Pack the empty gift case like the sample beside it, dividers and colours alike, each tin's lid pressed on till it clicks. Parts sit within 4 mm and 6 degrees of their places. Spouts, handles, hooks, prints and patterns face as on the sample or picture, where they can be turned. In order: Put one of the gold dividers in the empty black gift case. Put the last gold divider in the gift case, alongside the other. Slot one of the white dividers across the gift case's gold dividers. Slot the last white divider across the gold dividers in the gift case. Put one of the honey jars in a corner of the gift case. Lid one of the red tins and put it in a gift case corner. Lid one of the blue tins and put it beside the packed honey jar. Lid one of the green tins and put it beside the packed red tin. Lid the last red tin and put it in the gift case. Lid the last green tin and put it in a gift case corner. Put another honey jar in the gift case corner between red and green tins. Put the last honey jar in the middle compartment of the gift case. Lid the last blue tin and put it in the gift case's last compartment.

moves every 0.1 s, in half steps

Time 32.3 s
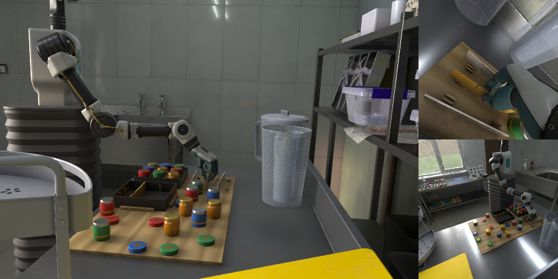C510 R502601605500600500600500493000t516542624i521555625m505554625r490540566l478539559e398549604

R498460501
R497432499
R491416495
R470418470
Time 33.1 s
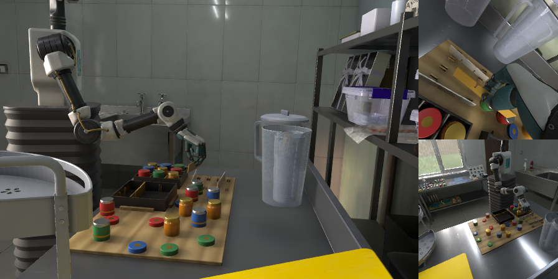C510 R489581591501600501600499494000t516542624i521556626m505554624r490540566l478539559e388554590

R418498409
R419498411500498500500
R419496411502498499500
R421496411
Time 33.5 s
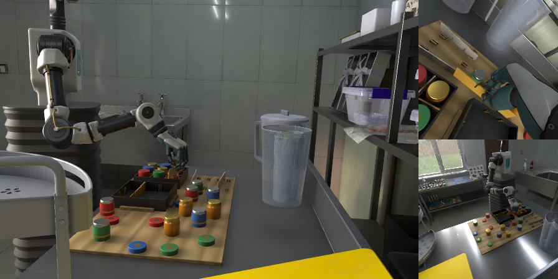C510 R474582573501600501600499494000t516542624i521556626m505554624r490540566l478539559e371552563

R422498413
R428506420
R435516430
R455528453502498499500
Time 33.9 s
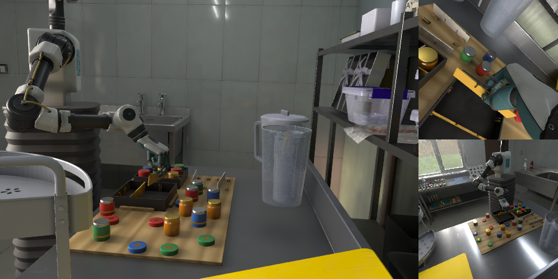C510 R458584555501600502600499495000t516542624i521556626m505554624r490540566l478539559e357531533

R474532475
R491524491
hold
hold
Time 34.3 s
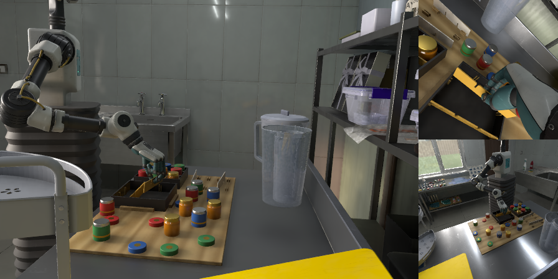C510 R456588553502600503600499495000t516542624i521556626m505554624r490540566l478539559e354527530

hold
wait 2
R501498502
R504498503
hold
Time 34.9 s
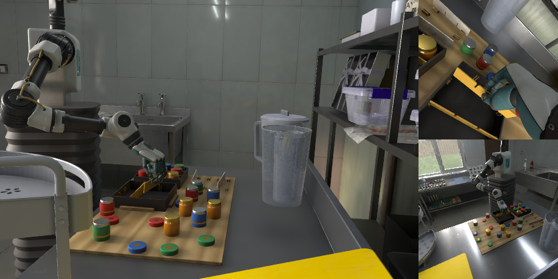C510 R456588553502600503600499495000t516542624i521556626m505554624r490540566l478539559e354528530

hold
hold
R499498503501498497500
R499498503503494496500
R498498501502494495500
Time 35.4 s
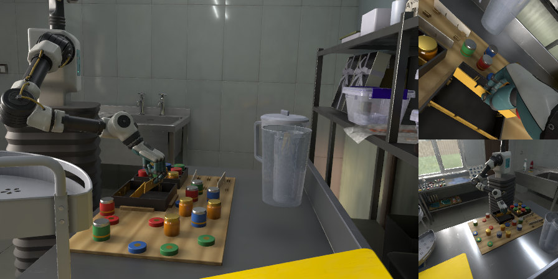C510 R456588553503600503600498496000t516542624i521556626m505554624r490540566l478539559e354527530

R498498501502494495500
hold
R501498502501496497500
R500500500501496497500
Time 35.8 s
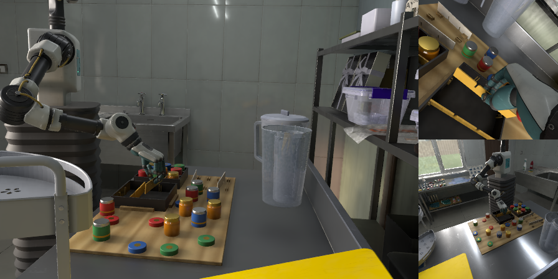C510 R456588553505600505600495500000t516542624i521556626m505554624r490540566l478539559e353524528

R500500500502494495500
hold
R499498503502496495500
R498498501501496497500
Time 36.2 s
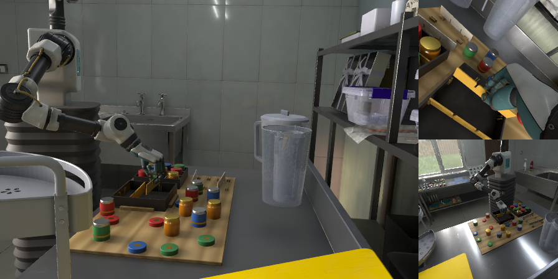C510 R456588553508599506600491503000t516542624i521556626m505554624r490540566l478539559e352523527

R498500501501494497500
R501502502501496497500
R501504502501496497500
R499502503501498497500
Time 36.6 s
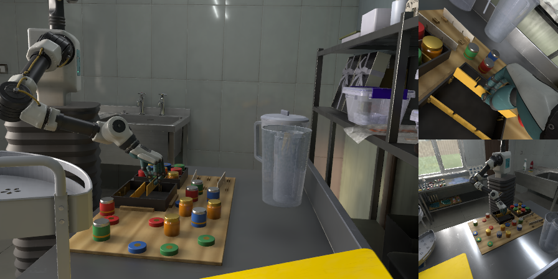C510 R456589552510599507599490506000t516542624i521556626m505554624r490540566l478539559e352522527

R499500503
hold
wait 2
R501498502
R501500502
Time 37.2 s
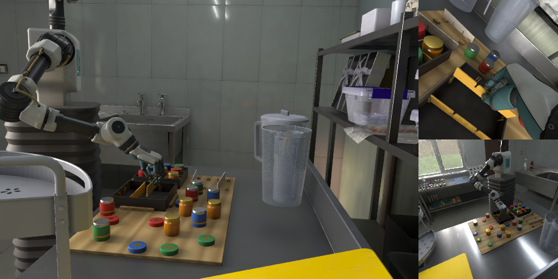C510 R456590552511599507599489506000t516542624i521556626m505554624r490540566l478539559e352522527

hold
R499502503
R501502502
R501504502
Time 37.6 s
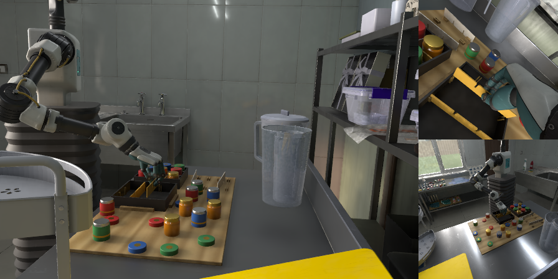C510 R456590552511599507599489506000t516542624i521556626m505554624r490540566l478539559e351523528

R501504502
R499506503
hold
hold
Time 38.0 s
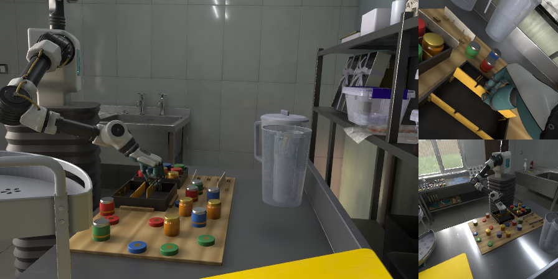C510 R456592552511599507599489506000t516542624i521556626m505554624r490540566l478539559e351525529

hold
R501498502
R501500502501498497500
hold
R499502503500500500500
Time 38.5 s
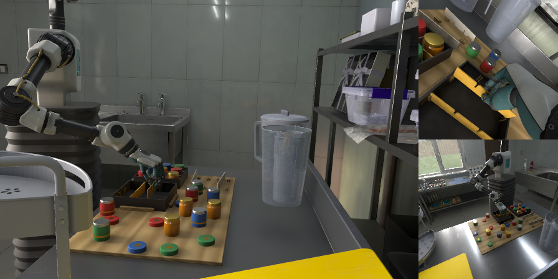C510 R456592552512599508599488507000t516542624i521556626m505554624r490540566l478539559e351525529

R501504502
R502504504
hold
hold
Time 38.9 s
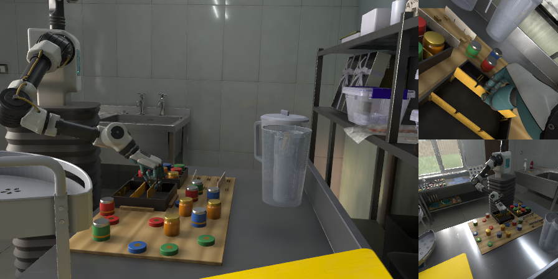C510 R456593552511599508599488507000t516542624i521556626m505554624r490540566l478539559e350527530

R501498502
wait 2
R500508500
R500516500
R499524503
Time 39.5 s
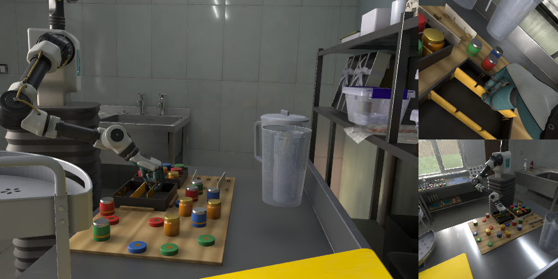C510 R456596552511599508599488507000t516542624i521556626m505553624r490540566l478539559e350529532

R499522503
R499520503
R501512502
hold
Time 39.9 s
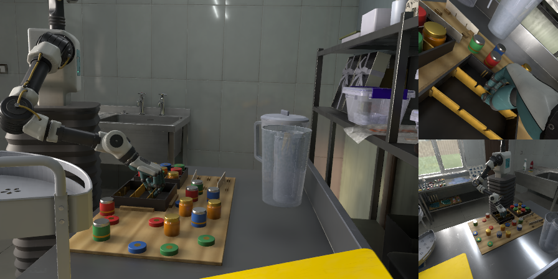C510 R456600552511599508599488507000t516542624i521556626m505553624r490540566l478539559e350533535

R501500502
hold
hold
Rt499501500i500497499m500499500
R501498502500502500500t501500500i500499500m500499500
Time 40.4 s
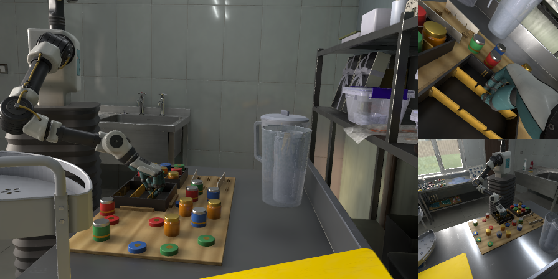C510 R456600552511599508599488507000t516542624i521556626m505554624r490540566l478539559e350534536

Rt500498500i500502500m500502500
R499498503500500500500t500497500i499504500m500504500
R499484503500498500500t500496500i499505500m500505500
R502466504t500496500i500503500m500503500
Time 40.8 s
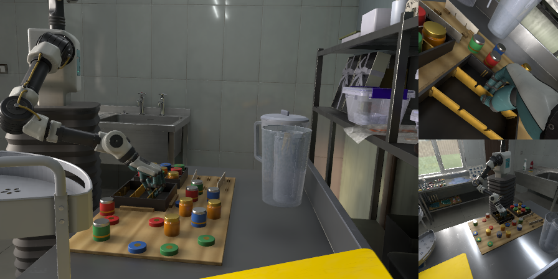C510 R456600552511599508599488506004t517539624i520559626m505557624r490540566l478539559e349533535

R505446511t499496500i502501500m501502501
R513434523498500501500t499497500i503500500m501502501
R528438549497502504500
R544452577497504504500t499498500
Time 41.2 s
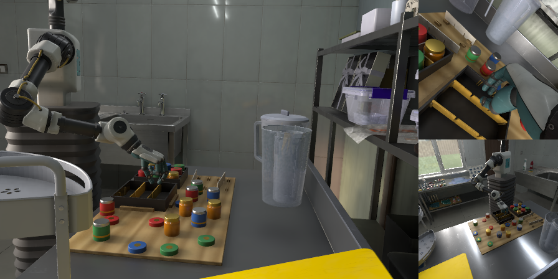C510 R457590555511599507599489507011t516534624i522561626m506560625r490540566l478539559e352528531

R553472596498506505500i501500500
R557486604496506506500
R559496603495504507500
R558498601496504506500
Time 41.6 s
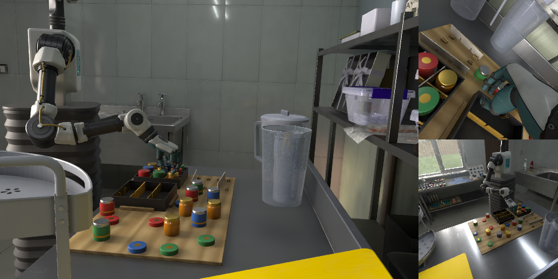C510 R469585575507600505600493503013t515533624i524561626m506560625r490540566l478539559e363551559

R558498601496504506500
R555498600496506506500
R556498602495506504500
R553500601495504504500
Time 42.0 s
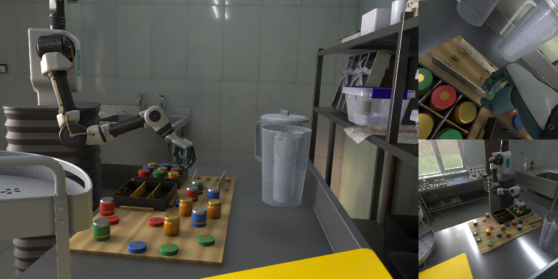C510 R480585594503600502600497499013t515533624i524561626m506560625r490540566l478539559e377558589

R548510590495504504500
R540524574497504504500
R524534544
R510534520
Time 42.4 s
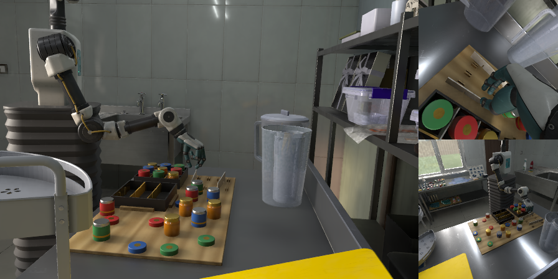C510 R488589609500600500600500497013t515533624i524561626m506560625r490540566l478539559e385555606

R500520504
R496506502500500500500
hold
hold
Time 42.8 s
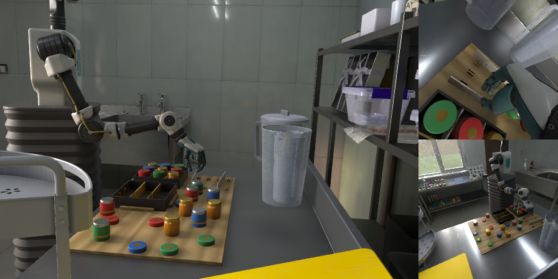C510 R488592609500600500600500497013t515533624i524561626m506560625r490540566l478539559e385555606

R499496503
hold
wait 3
R497508499
R497518499
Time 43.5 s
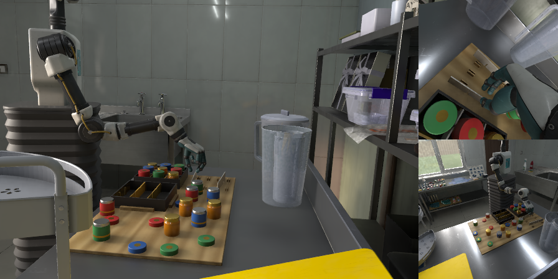C510 R488593609500600500600500497013t515533624i524561626m506560625r490540566l478539559e385555606

R496526500
R498524501
R498524501
R499522503
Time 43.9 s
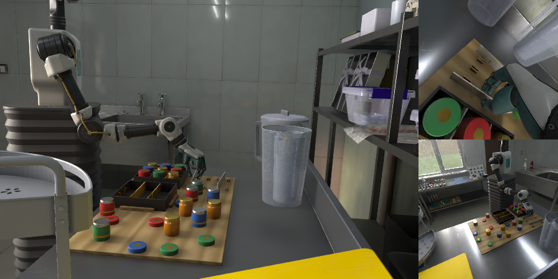C510 R488599609500600500600500497013t515533624i524561626m506560625r490540566l478539559e385555606

R496514502
hold
hold
hold
Rt501508500i498495499m499495500
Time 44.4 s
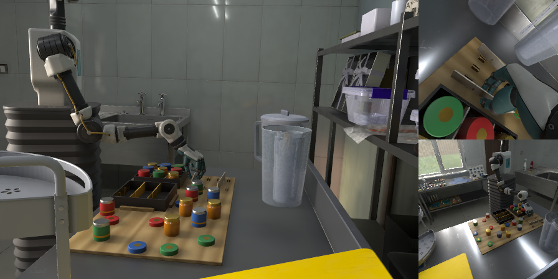C510 R488601609500600500600500497013t515533624i524561626m506560625r490540566l478539559e384555606

hold
Rt501509499i498495499m499495499
Ri499495498m499495498
Rt500505498i499494498
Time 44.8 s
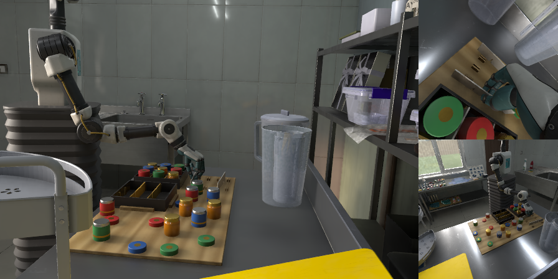C510 R488601609500600500600500497000t516540624i521555624m504554625r490540566l478539559e384555606

Rt500507497i499494498m500494497
Rt500509497m500493497
Rt500512495i499495498m501493496
Rt501514494i500494498
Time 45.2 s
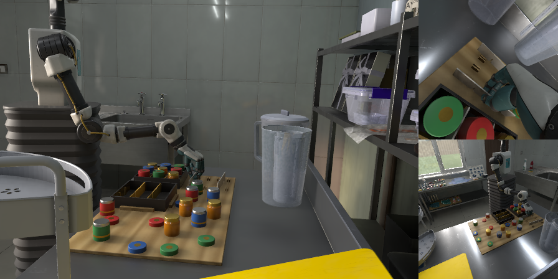C510 R488601609500600500600500497000t516540624i520554624m504552624r490540566l478539559e384555606

Rt501516494
Rt500514495
hold
hold
R499480503
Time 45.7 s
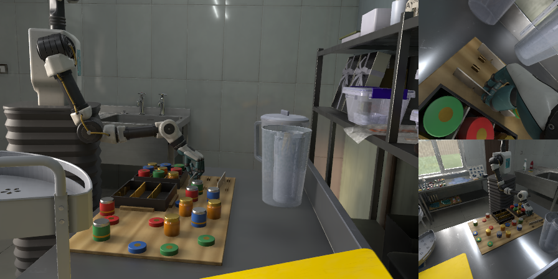C510 R488600609500600500600500497000t516541624i521555625m505553624r490540566l478539559e384555606

R499458503
R499428503
R495412498500504500500
R482420482499518498500
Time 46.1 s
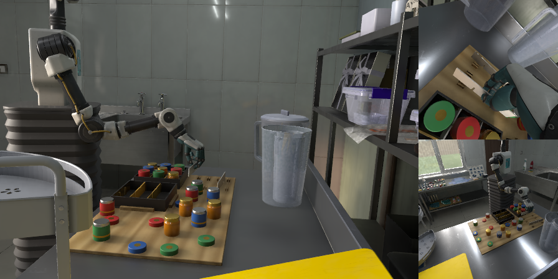C510 R488587609500600500600500495000t516541624i521555625m505553624r490540566l478539559e385555606

R470442466500532500500
R460468455500540500500
R459482451500544500500
R459494451500544500500
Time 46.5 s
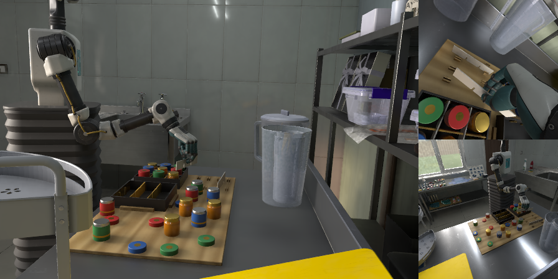C510 R481581600501600501595499468000t516541624i521555625m505553624r490540566l478539559e381556605

R459496453500544500500
R462496454499544498500
R459498453500544500500
R459498453500542500500
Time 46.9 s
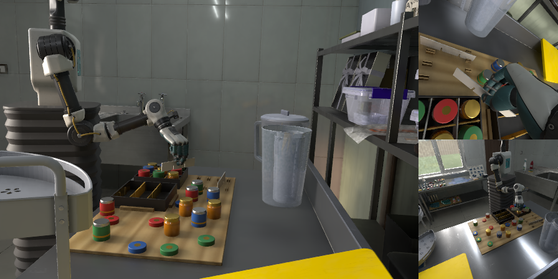C510 R474581591502600501583499445000t516541624i521555625m505553624r490540566l478539559e376558602

R459498453500542500500
R459496453498544501500
R461496452498544501500
R462496454500542500500
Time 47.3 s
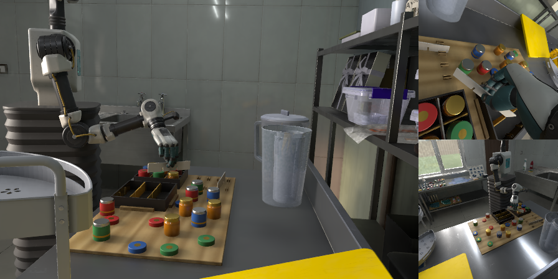C510 R465581581502600500561499421000t516541624i521555625m505553624r490540566l478539559e373559598

R460498455500542500500
R459498453500542500500
R459498453499544498500
R461498452499544498500
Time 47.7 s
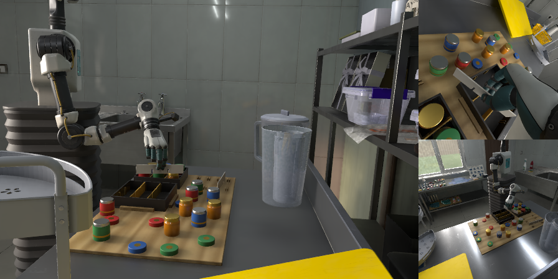C510 R458582571503600500535499406000t516541624i521555625m505553624r490540566l478539559e371559592

R462502454500542500500
R464508458500540500500
R466518461500536500500
R475528472500528500500
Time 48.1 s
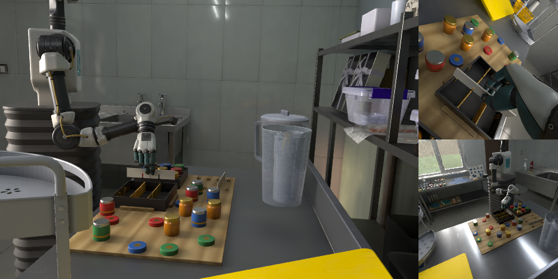C510 R451584562504600499510499400000t516541624i521555625m505553624r490540566l478539559e370559585

R485530483501518502500
R493520495
R497506499498502501500
hold
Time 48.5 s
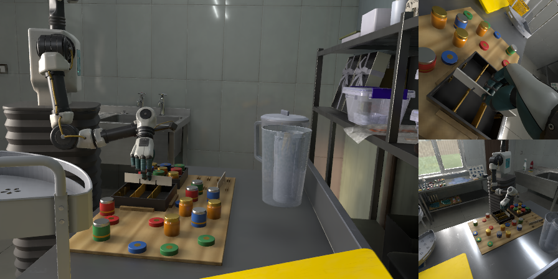C510 R449588561503600499504499400000t516541624i521555625m505553624r490540566l478539559e369559583

hold
R499500503497500499500
R499502503496500497500
R499506503496500497500
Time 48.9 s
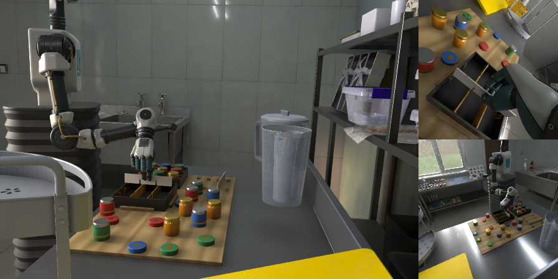C510 R450589561504600497504497400000t516541624i521555625m505553624r490540566l478539559e368559584

R500508504496500497500
R499508503
R499504503
R498502501
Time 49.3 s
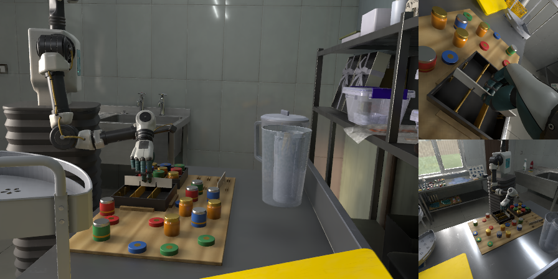C510 R450590561505600496504496400000t516541624i521555625m505553624r490540566l478539559e367559585

R499504503
R499506503
R501504502
R500502500
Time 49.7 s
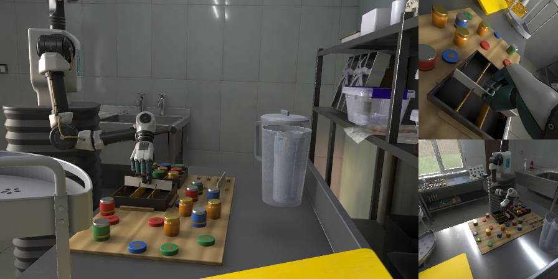C510 R450592561505600496504496400000t516541624i521555625m505552623r490540566l478539559e367559585

hold
hold
R499488503
R499480503
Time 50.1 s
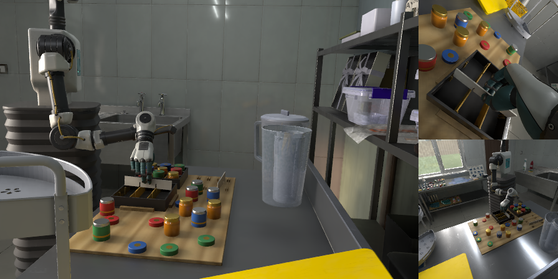C510 R449591561505600496504496400000t516541624i521555625m505552623r490540566l478539559e367559585

R499480503
hold
hold
hold
R501496502501500497500
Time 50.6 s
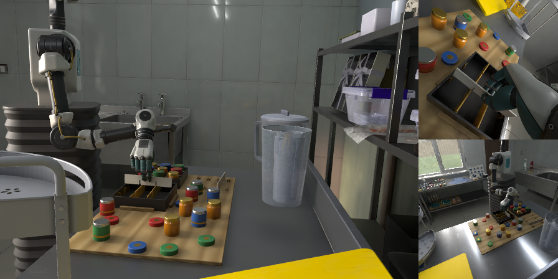C510 R449589561505600496504496400000t516541624i521555625m505552623r490540566l478539559e367559585

R501498502
R500500500500498496500
R499502503
R499502503
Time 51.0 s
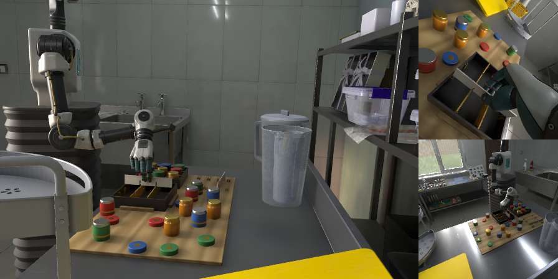C510 R450590561507600497505496400000t516541624i521555625m505552623r490540566l478539559e366559585

hold
R501502502
R501504502
R501506502
